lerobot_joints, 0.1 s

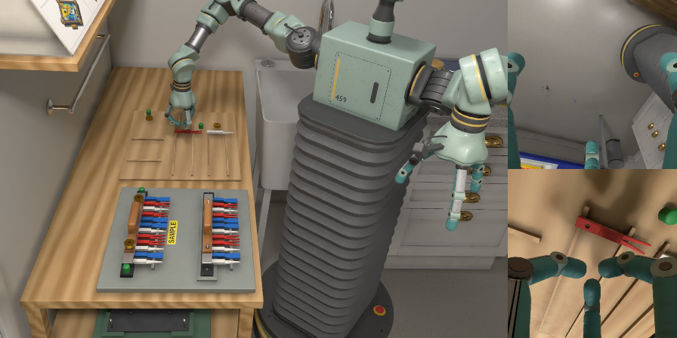R joints 57 110 -102 107 -105 53 37, 149 -614 863, 0 1 -100, -56 83 1, 15, tips 0 -15 132, 13 8 133, -14 7 133. L joints 131 46 -114 74 -112 131 -112, 511 366 1260, 0 0 -100, 0 -100 0, 142, tips 0 82 147, 71 -41 147, -71 -41 147. Torso joints 422. Base. Camera 1352 494 1818, -69 -45 -57, -59 81 7
{"right_j1.pos": 57.3, "right_j2.pos": 110.5, "right_j3.pos": -102.3, "right_j4.pos": 106.8, "right_j5.pos": -104.8, "right_j6.pos": 53.2, "right_j7.pos": 37.3, "right_grip.pos": 10, "right_thumb_x.pos": 0.0, "right_thumb_y.pos": -15.4, "right_thumb_z.pos": 132.4, "right_index_x.pos": 13.4, "right_index_y.pos": 7.7, "right_index_z.pos": 132.9, "right_middle_x.pos": -13.5, "right_middle_y.pos": 7.5, "right_middle_z.pos": 132.7, "left_j1.pos": 131.1, "left_j2.pos": 45.5, "left_j3.pos": -114.1, "left_j4.pos": 74.2, "left_j5.pos": -112.4, "left_j6.pos": 130.8, "left_j7.pos": -111.8, "left_grip.pos": 100, "left_thumb_x.pos": 0.0, "left_thumb_y.pos": 82.0, "left_thumb_z.pos": 146.6, "left_index_x.pos": 71.1, "left_index_y.pos": -41.1, "left_index_z.pos": 146.5, "left_middle_x.pos": -71.1, "left_middle_y.pos": -41.1, "left_middle_z.pos": 146.5, "t1.pos": 421.9, "forward.pos": 0.0, "left.pos": 0.0, "turn_left.pos": 0.0}

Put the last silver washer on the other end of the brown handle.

{"right_j1.pos": 60.2, "right_j2.pos": 112.9, "right_j3.pos": -109.5, "right_j4.pos": 94.9, "right_j5.pos": -91.7, "right_j6.pos": 50.1, "right_j7.pos": 14.3, "right_grip.pos": 10, "right_thumb_x.pos": 0.0, "right_thumb_y.pos": -15.5, "right_thumb_z.pos": 132.4, "right_index_x.pos": 13.4, "right_index_y.pos": 7.6, "right_index_z.pos": 133.0, "right_middle_x.pos": -13.1, "right_middle_y.pos": 7.8, "right_middle_z.pos": 132.1, "left_j1.pos": 131.1, "left_j2.pos": 45.5, "left_j3.pos": -114.2, "left_j4.pos": 74.1, "left_j5.pos": -112.4, "left_j6.pos": 130.8, "left_j7.pos": -111.8, "left_grip.pos": 100, "left_thumb_x.pos": 0.0, "left_thumb_y.pos": 82.0, "left_thumb_z.pos": 146.6, "left_index_x.pos": 71.1, "left_index_y.pos": -41.1, "left_index_z.pos": 146.5, "left_middle_x.pos": -71.1, "left_middle_y.pos": -41.1, "left_middle_z.pos": 146.5, "t1.pos": 421.6, "forward.pos": 0.0, "left.pos": 0.0, "turn_left.pos": 0.0}
